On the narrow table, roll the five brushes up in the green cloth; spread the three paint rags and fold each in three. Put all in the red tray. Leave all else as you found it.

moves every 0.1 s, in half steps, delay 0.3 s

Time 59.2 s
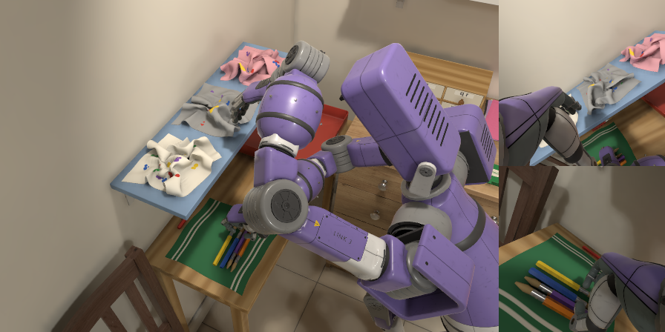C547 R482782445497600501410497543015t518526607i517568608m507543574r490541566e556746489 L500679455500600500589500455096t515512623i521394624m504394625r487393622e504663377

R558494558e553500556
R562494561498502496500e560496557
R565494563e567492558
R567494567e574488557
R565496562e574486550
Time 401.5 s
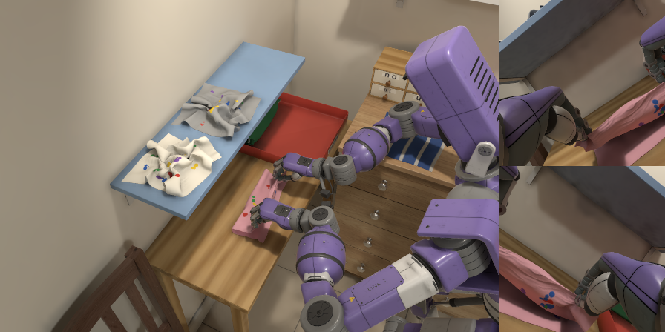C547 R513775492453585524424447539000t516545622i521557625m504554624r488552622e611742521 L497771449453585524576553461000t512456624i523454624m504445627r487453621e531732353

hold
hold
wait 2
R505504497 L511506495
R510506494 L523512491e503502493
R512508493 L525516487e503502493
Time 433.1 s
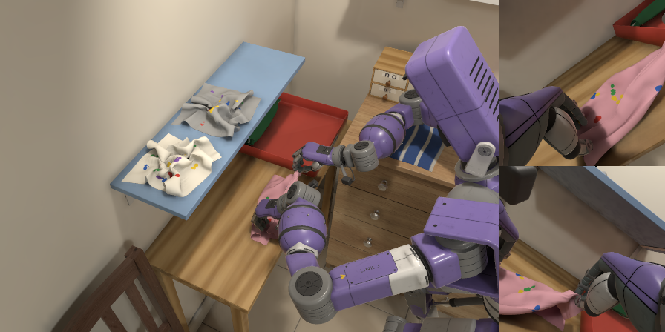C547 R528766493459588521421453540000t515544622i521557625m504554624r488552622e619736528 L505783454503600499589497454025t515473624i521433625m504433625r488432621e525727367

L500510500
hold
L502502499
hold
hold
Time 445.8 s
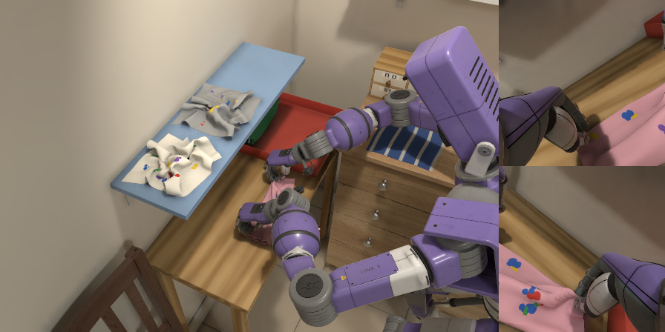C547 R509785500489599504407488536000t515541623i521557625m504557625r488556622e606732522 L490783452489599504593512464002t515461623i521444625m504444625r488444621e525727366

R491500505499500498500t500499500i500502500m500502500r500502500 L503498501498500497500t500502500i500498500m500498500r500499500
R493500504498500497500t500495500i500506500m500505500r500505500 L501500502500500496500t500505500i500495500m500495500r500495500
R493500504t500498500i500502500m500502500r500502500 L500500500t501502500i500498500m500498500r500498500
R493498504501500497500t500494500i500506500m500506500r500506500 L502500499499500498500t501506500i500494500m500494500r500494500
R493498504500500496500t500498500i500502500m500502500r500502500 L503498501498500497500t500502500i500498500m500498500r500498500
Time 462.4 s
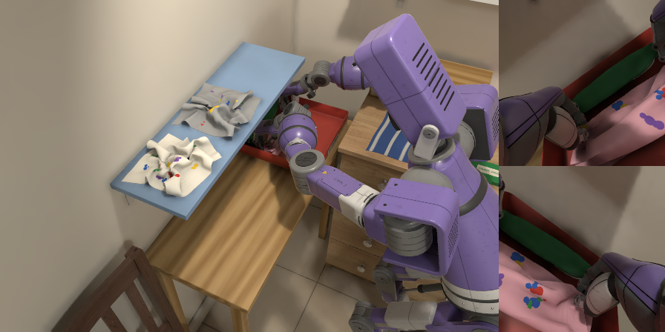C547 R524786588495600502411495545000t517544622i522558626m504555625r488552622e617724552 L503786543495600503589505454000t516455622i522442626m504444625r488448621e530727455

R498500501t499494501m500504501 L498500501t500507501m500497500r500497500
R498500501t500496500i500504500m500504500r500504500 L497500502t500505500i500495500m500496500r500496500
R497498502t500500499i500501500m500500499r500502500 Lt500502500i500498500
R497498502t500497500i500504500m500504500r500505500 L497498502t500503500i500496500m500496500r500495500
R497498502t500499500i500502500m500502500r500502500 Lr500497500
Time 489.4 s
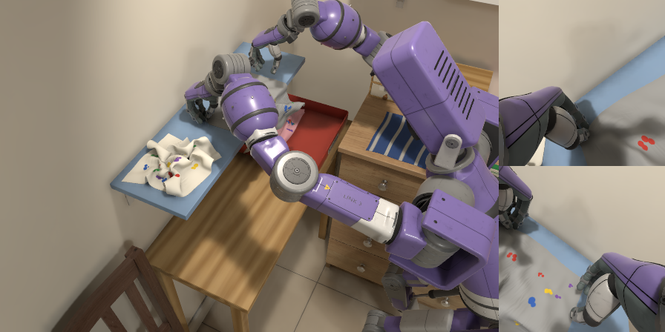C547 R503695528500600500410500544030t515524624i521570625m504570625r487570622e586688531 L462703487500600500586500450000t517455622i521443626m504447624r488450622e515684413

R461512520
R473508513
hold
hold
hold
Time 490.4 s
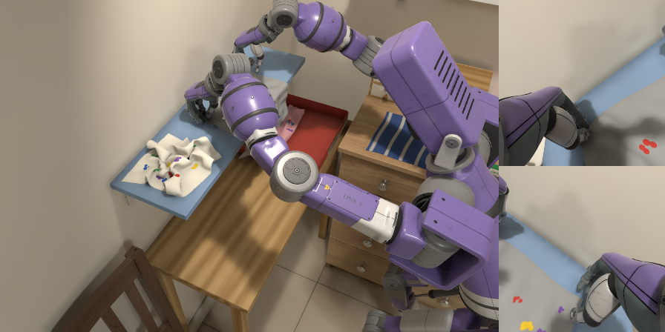C547 R491698535500600501411500545031t515524624i521570625m504570625r487570622e578686524 L462703487500600500586500450000t517455622i521443626m504447624r488450622e515684413

hold
hold
hold
hold
hold
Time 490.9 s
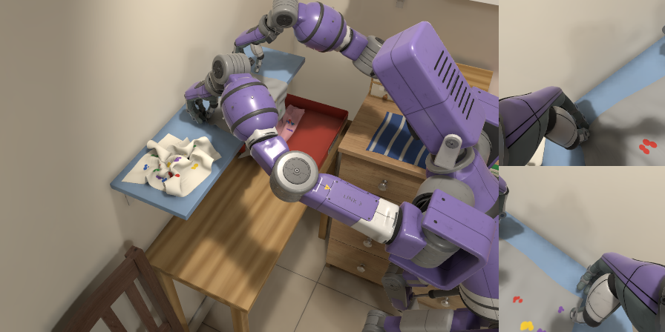C547 R491698534500600500411500545031t515524624i521570625m504570625r487570622e578686524 L462703487500600500586500450000t517455622i521443626m504447624r488450622e515684413

hold
hold
hold
hold
hold
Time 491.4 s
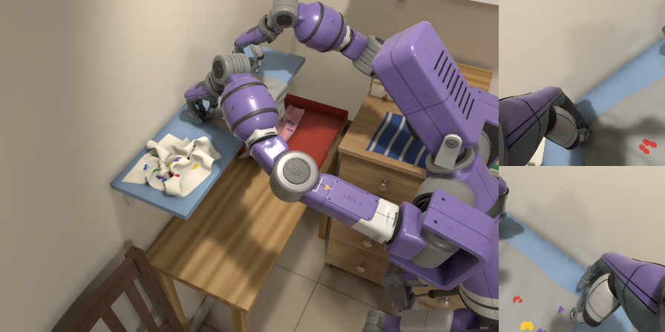C547 R491698535500600500411500545031t515524624i521570625m504570625r487570622e578686524 L462703487500600500586500450000t517455622i521443626m504447624r488450622e515684413

hold
hold
hold
hold
hold
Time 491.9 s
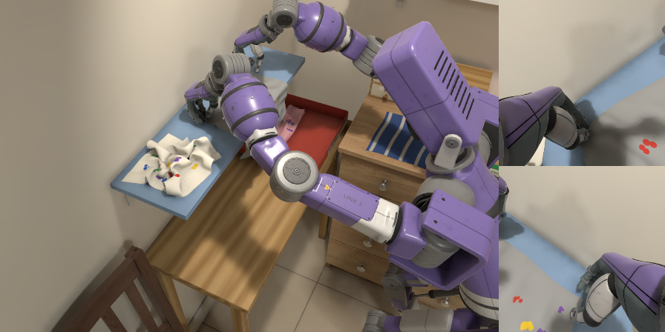C547 R491698534500600500411500545031t515524624i521570625m504570625r487570622e578686524 L462703487500600500586500450000t517455622i521443626m504447624r488450622e515684413

hold
hold
hold
hold
hold
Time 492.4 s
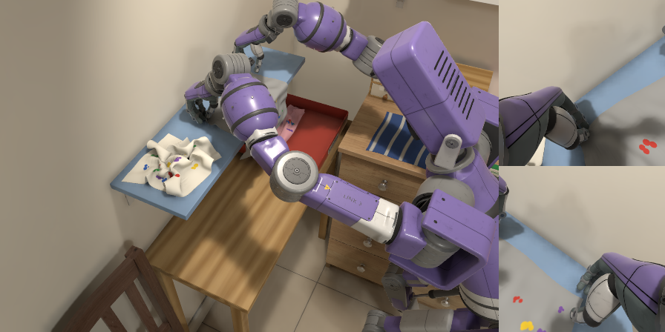C547 R491698534500600500411500545031t515524624i521570625m504570625r487570622e578686524 L462703487500600500586500450000t517455622i521443626m504447624r488450622e515684413

hold
hold
hold
hold
hold
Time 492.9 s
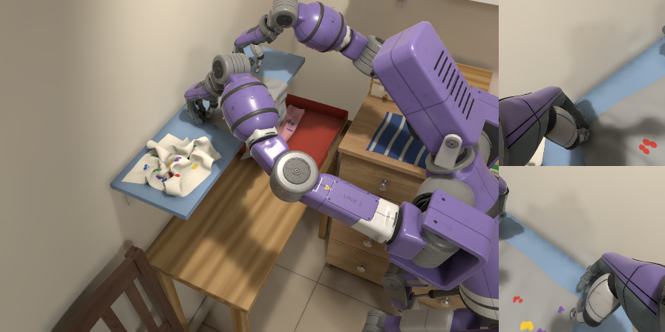C547 R491698534500600500411500545031t515524624i521570625m504570625r487570622e578686524 L462703487500600500586500450000t517455622i521443626m504447624r488450622e515684413

hold
hold
hold
R496506500500502500500
R490514499500504500500
R490516499500504500500
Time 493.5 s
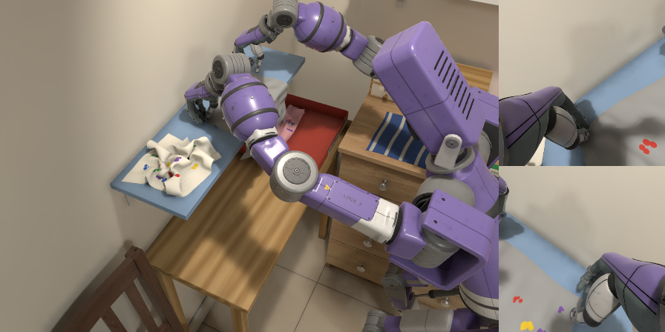C547 R491698534500600500411500545031t515524624i521570625m504570625r487570622e578686524 L462703487500600500586500450000t517455622i521443626m504447624r488450622e515684413

R493514499500504500500e500500500
R496512500
R498510501
R500510500
R500510500t500502500i500497500m500498500r500498500
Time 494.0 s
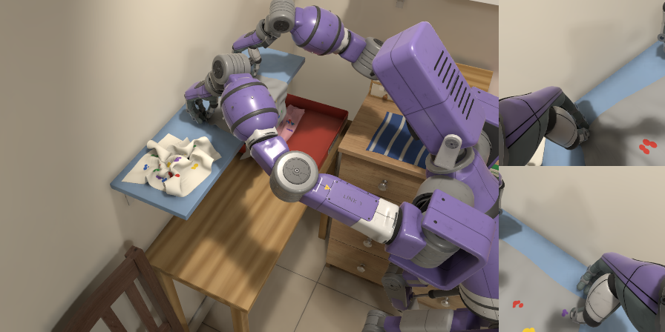C547 R489701534500600500412500548031t515524624i521570625m504570625r487570622e577687523 L462703487500600500586500450000t517455622i521443626m504447624r488450622e515684414

Rt501507499i500497499
R502504499t500503500i500498500m500498500r500497500
R503504498t500503500i500499500r500495500
Rt501509498i500494499m500497499r500495500
R502502499t502517495i499489497m500494498r500496500
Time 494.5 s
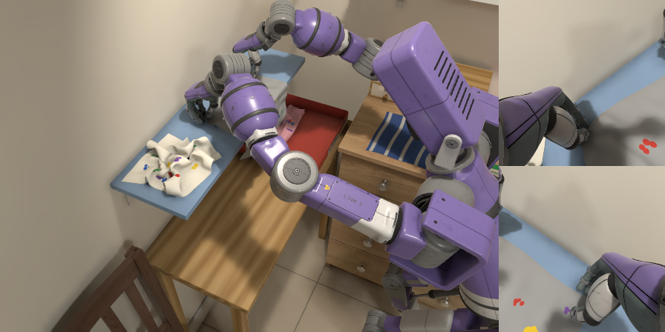C547 R489703534500600500412500548026t515527624i521567625m504568625r487568622e578688524 L462703487500600500586500450000t517455622i521443626m504447624r488450622e515684414

R504502498t502520494i499488497m500493498r500497500
Rt501514495i500492498r500497500
R502500499i500494498m500496499r500497500
R504500498t501508497i500493498m500496499r500497500
R504502498i500492498m500496499r500497500
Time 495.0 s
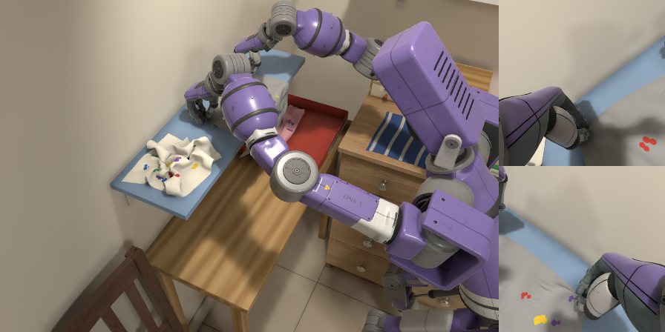C547 R490703534500600500412500548002t517543620i520558623m504562624r487562622e579689525 L462703487500600500586500450000t517455622i521443626m504447624r488450622e515684414

R504502498t500509497m500496499
Rt500510496i499491497m500496499r500498500
R502500499i499490497m500497500r500498500
R501502497t500510496m500497500
R502502499t501511496r500498500
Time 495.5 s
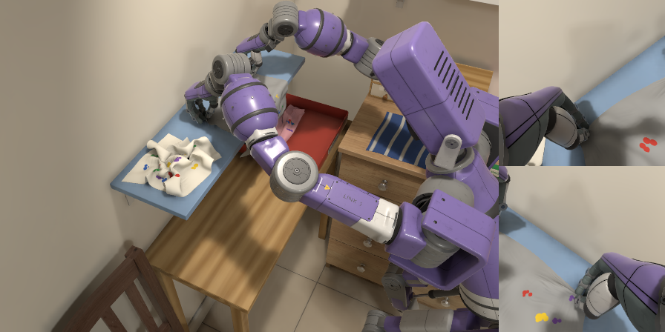C547 R492703533500600500412500548000t517544621i521558624m504558623r487558622e580689526 L462703487500600500586500450000t517455622i521443626m504447624r488450622e515684414

Rt501512495i500489496m500497499
R500502500m500496499r500498500
Ri499488496
Rt500513495
Rr500499500
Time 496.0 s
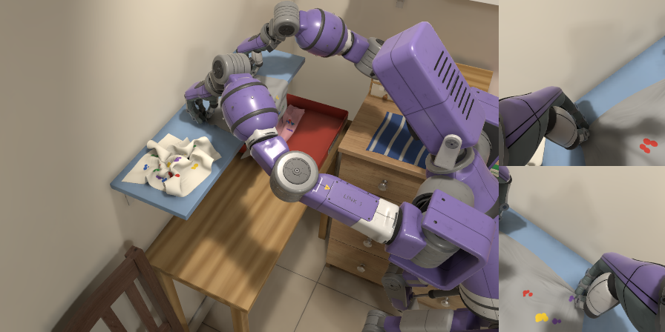C547 R492703533500600500412500548000t517544621i521558625m504556624r487555622e580689527 L462703487500600500586500450000t517455622i521443626m504447624r488450622e515684414

Ri499488496m500497499
Rt501514494i500487495r500499500
Rr500499500 L500504500
R502494499501502502500m501496499r500499500 L504498498501500502500
R505486497 L509490495502500504500e495492482
R507480496502500503500i498487495 L510482492502500503500
R509480495503500505500t500515494r500499500 L512478493502500504500
R508482498 L511482496502500504500
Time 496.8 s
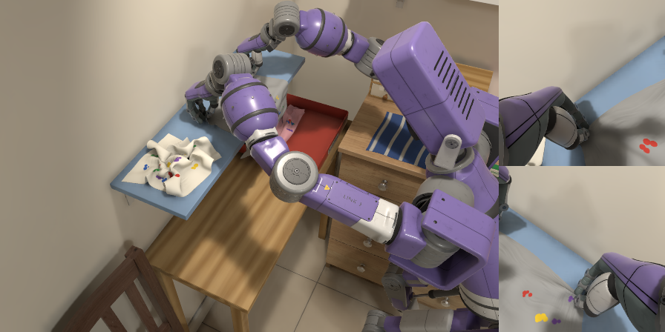C547 R492703533499600501413499549000t518544622i522557625m504553624r487552622e580689527 L462703487499600501586501449000t517455622i521443626m504447624r488450622e515684413

R505482497502500504500i499486495 L509482495502500504500
R503488496 L505488497
R502496499t500515493m500496498r500499500
Ri499485494
hold
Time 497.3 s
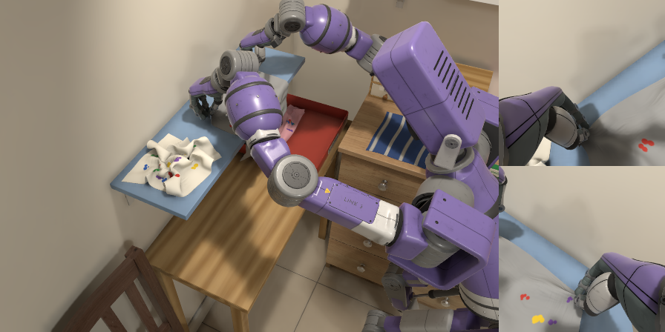C547 R494698532496600503413495549000t517544622i521558626m505553624r487551622e582688528 L465698486496600502586505450000t517455622i521443626m504448624r488450622e514682409

hold
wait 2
R512490493t500516493 L516490491501500502500
R524478485501500502500 L529478482502498504500
R531474481502500503500 L533474477
R530476479 L536476478501498502500
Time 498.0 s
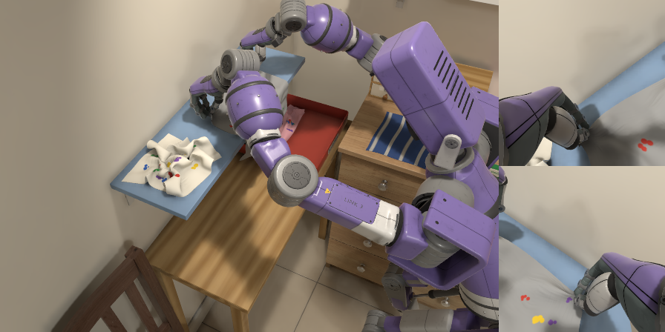C547 R494697532496600503413495549000t517544622i522557626m504553624r487550622e582688528 L465697486496600503586505450000t517455622i521443626m504448624r488450622e514682409

R529478482501500502500 L534478479501498502500
R528480480 L533480477501498502500
R530486479501498502500e517490511 L535484476
R530490479501496502500 L534490474500498500500e500488470
R529492477 L534492474500498500500e499494469
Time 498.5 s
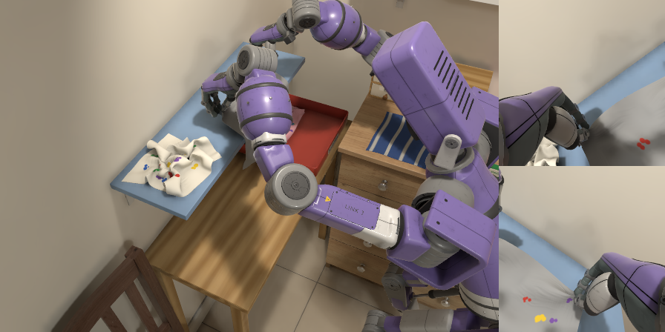C547 R501691527493600504413492549000t517544622i522557626m504553624r487550622e586686531 L474691480493600504587508451000t517455622i521443626m504448624r488450622e513680401

R529490475498498501500 L533492473501496502500e498498471
R527492474501496502500 L531494474e499498473
R526496477 L529494475500498500500
R523498480 L528498476
R521502479 L524502478
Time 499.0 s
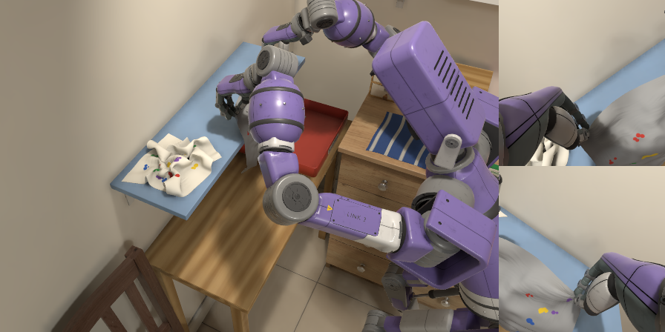C547 R509688520491600504412490547000t517544622i522557626m504553624r487550622e591685534 L484688473491599505588510454000t517455622i521443626m504448624r488450622e512679393

R517504481 L519502480
R517504481 L519504480
R517504481 L519506480
R514504483e509496504 L516504484
R509504491e508492502 L509502491
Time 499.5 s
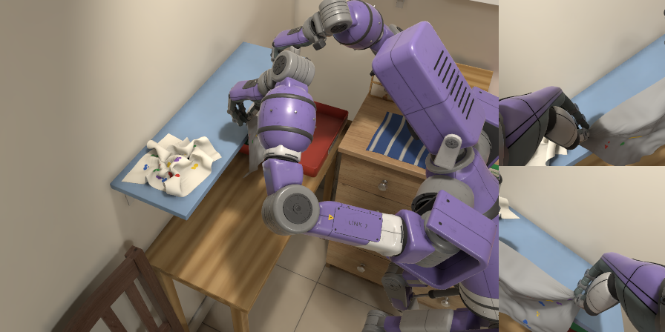C547 R516688514491599505412489546000t517544622i522557626m504553624r487550622e593686535 L491687467491599505588511454000t517455622i521443626m504448624r488450622e512679387

L503500496
hold
hold
hold
hold
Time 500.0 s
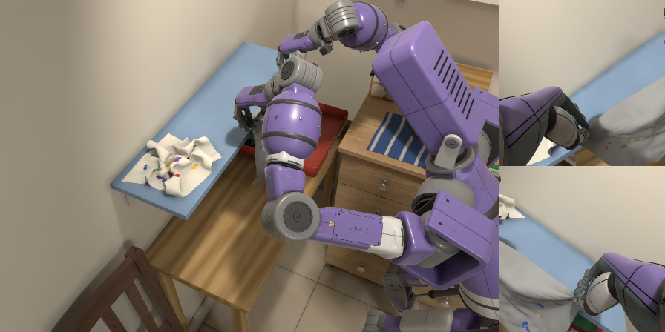C547 R519688511491599505412489546000t517544622i522557626m504553624r487550622e595685536 L494688463491599505588511454000t517455622i521443626m504448624r488450622e512680384

hold
hold
hold
B493500500
B480501501
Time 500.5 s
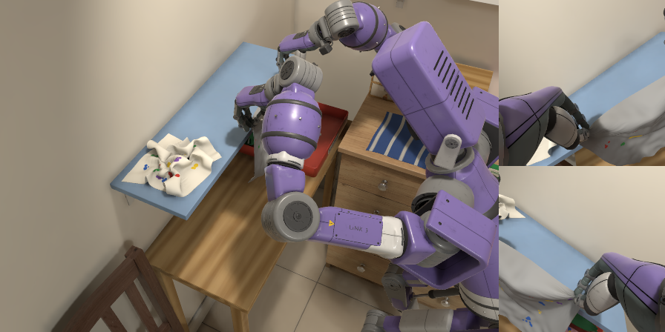C547 R519688511491599505412490546000t517544622i522557626m504553624r487550622e595685536 L494688463491599505588510454000t517455622i521443626m504448624r488450622e512680384

B467501502
B461501502
B466501501
B481500501
hold
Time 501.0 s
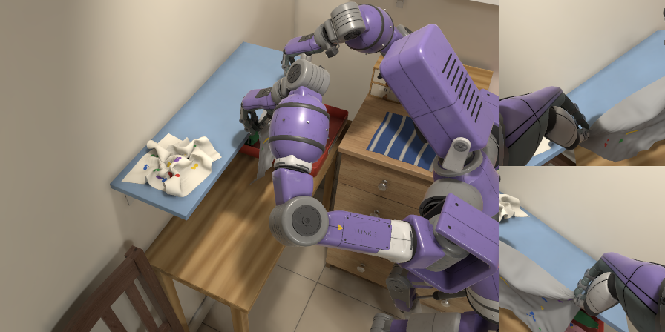C547 R524689507491599505411490545000t517544622i522557626m504553624r487550622e601685532 L500689459491600505589510455000t517455622i521443626m504448624r488450622e518680379

hold
hold
hold
hold
hold
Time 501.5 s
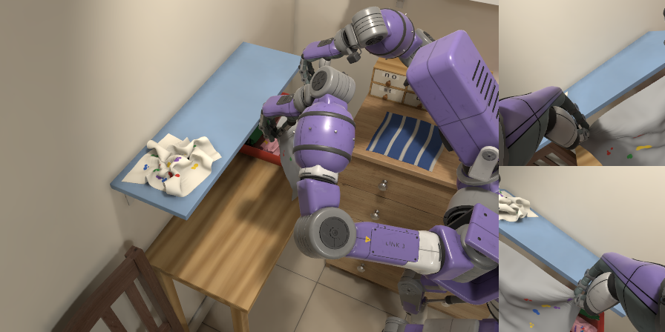C547 R533689502491599505411490545000t517544622i522557626m504553624r487550622e609685527 L508689454491599505589510455000t517455622i521443626m504448624r488450622e527680374

R498500501
hold
hold
hold
hold
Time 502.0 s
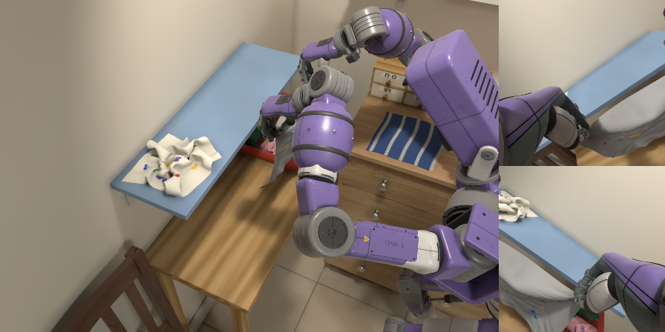C547 R533689502491599505411490545000t517544622i522557626m504553624r487550622e609685527 L508688454491599505589510455000t517455622i521443626m504448624r488450622e526680374

hold
hold
hold
hold
hold
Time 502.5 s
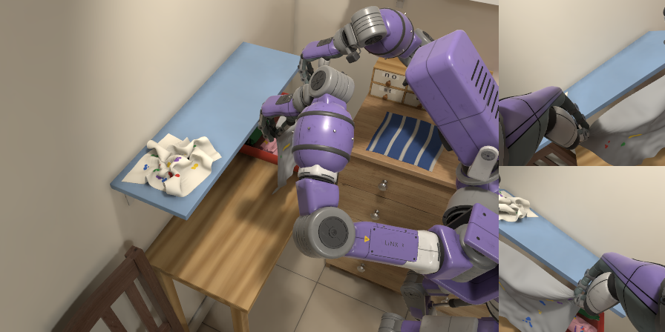C547 R533688502491599505411490545000t517544622i522557626m504553624r487550622e609685527 L508688454491599505589510455000t517455622i521443626m504448624r488450622e527680374

hold
hold
hold
hold
hold
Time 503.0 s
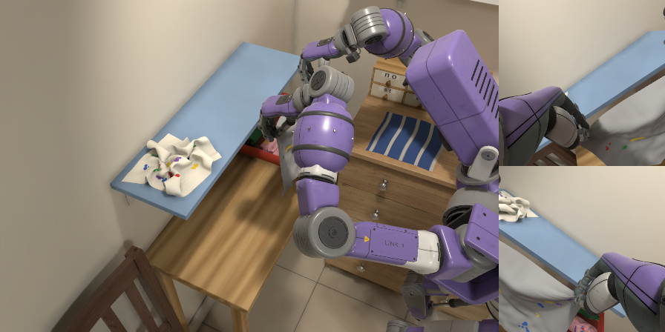C547 R533688502491599505411490545000t517544622i522557626m504553624r487550622e609685527 L508688454491599505589510455000t517455622i521443626m504448624r488450622e527680374

hold
hold
hold
hold
hold
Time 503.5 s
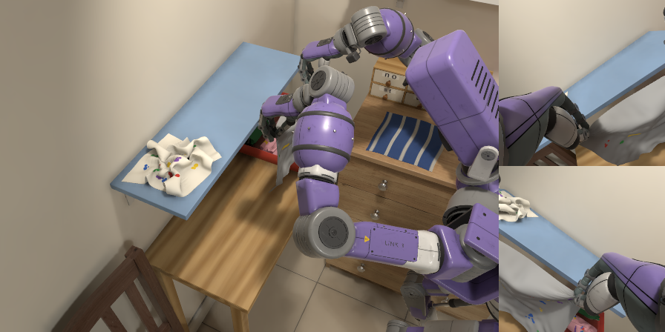C547 R533688502491599505411490545000t517544622i522557626m504553624r487550622e609685527 L508688454491599505589510455000t517455622i521443626m504448624r488450622e527680374

hold
hold
hold
hold
hold
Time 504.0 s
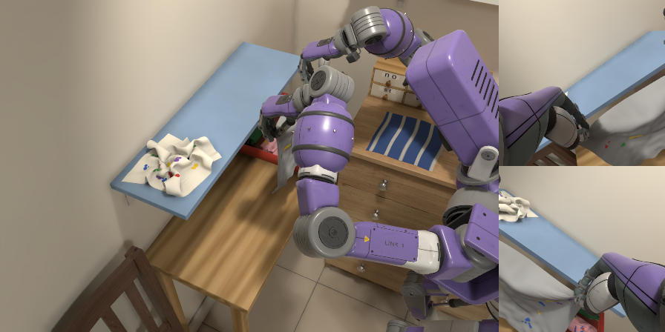C547 R533688502491599505411490545000t517544622i522557626m504553624r487550622e609685527 L508688454491599505589510455000t517455622i521443626m504448624r488450622e527680374

hold
hold
hold
hold
hold
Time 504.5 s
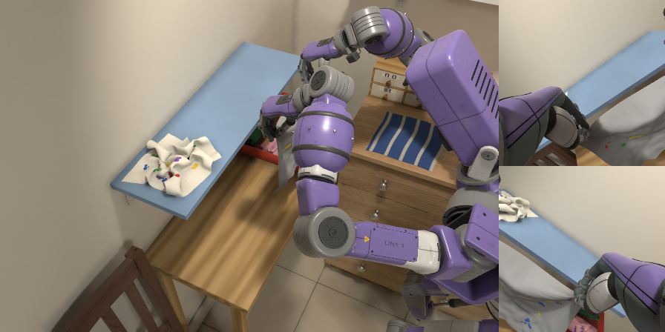C547 R533688502491599505411490545000t517544622i522557626m504553624r487550622e609685527 L508688454491599505589510455000t517455622i521443626m504448624r488450622e527680374

hold
hold
hold
hold
hold
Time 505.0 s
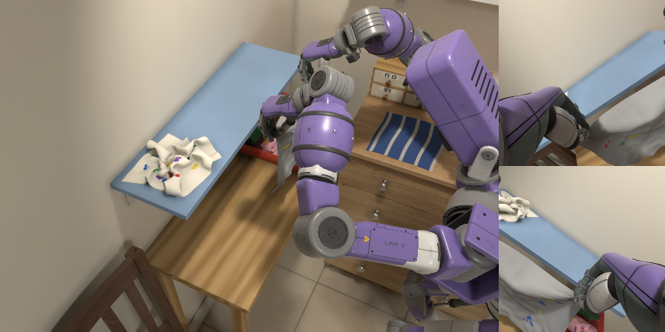C547 R533688502491599505411490545000t517544622i522557626m504553624r487550622e609685527 L508688454491599505589510455000t517455622i521443626m504448624r488450622e527680374

hold
hold
hold
hold
hold
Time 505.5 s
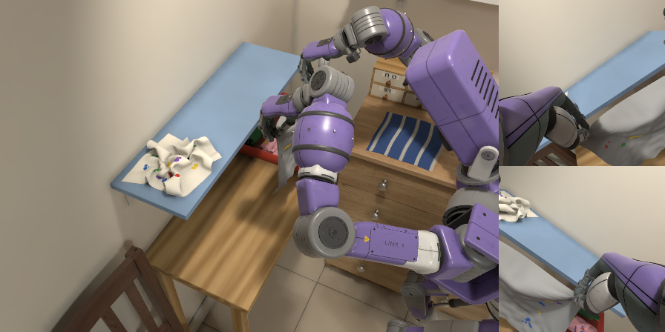C547 R533688502491599505411490545000t517544622i522557626m504553624r487550622e609685527 L508688454491599505589510455000t517455622i521443626m504448624r488450622e527680374

R511512487e509496504 L511512487
R521526472499500498500e517490507 L521526472499500498500
R526530468498500496500 L523530467498500496500
R527530470 L524530469e502506467
R523530471498500496500e510500506 L523532471498500496500e506500460
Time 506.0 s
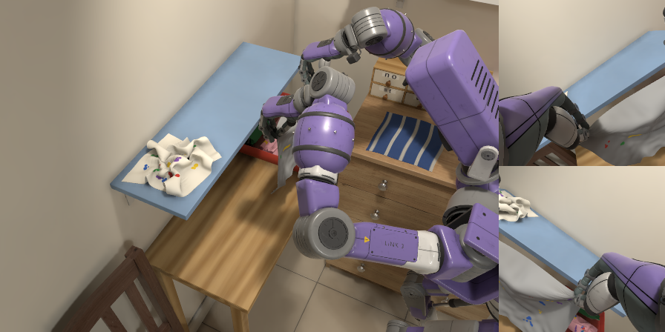C547 R534689501491599505411490545000t517544622i522557626m504553624r487550622e609684528 L509689453491599505589510455000t517455622i521443626m504448624r488450622e526680373

R521530472496500497500e514492504 L521532472e506502465
R521534475498500496500e509498504 L518534474498500496500
R519538476498500496500 L517536477
R515538478 L516538480498502496500
R516540480499500498500 L516540480
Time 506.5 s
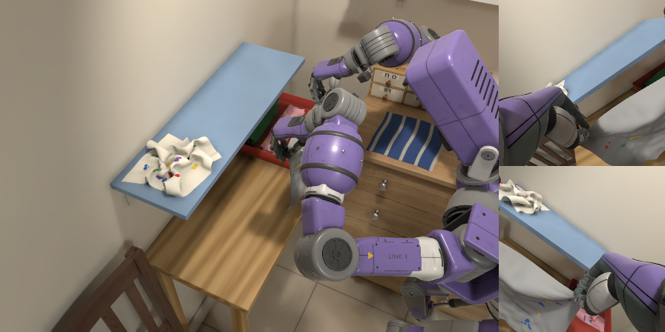C547 R540698492493600503411492545000t517544622i522557626m504553624r487550622e613684529 L516698444493600504589508455000t517455622i521443626m504448624r488450622e527683363

R515540481498500496500 L515538481499500498500
R513540482 L515540481498500496500
R512540484498500496500 L512542484
R511540487 L509542488
R507542492 L507542492499500498500
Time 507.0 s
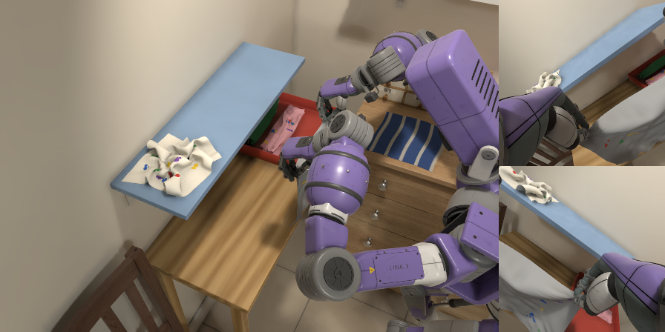C547 R545708486495600502411495545000t517544622i522557626m504553624r487550622e613688530 L520708438495600503589506454000t517455622i521443626m504448624r488450622e527688356

R504544498 L503542496
R500546500e506518506 L502546499
R500546500 L500546500
R500544500 L500544500e500514491
R502546499 L502546499
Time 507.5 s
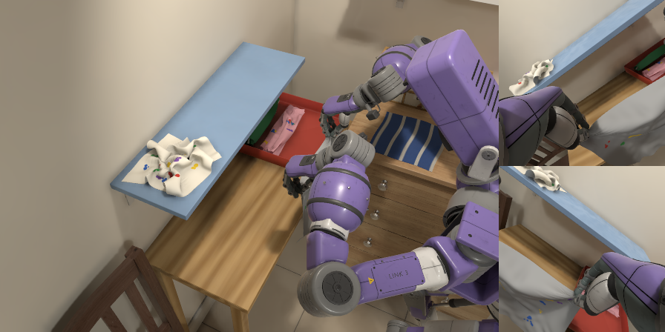C547 R548719483497600502411496545000t517544622i522557626m504553624r487550622e613693532 L523719435497600502589504454000t517455622i521443626m504448624r488450622e527694352

R502546499 L502546499
R500544500 L500544500
R500544500 L500544500
R500542500 L500542500
R496538502501500502500 L496536502501500502500
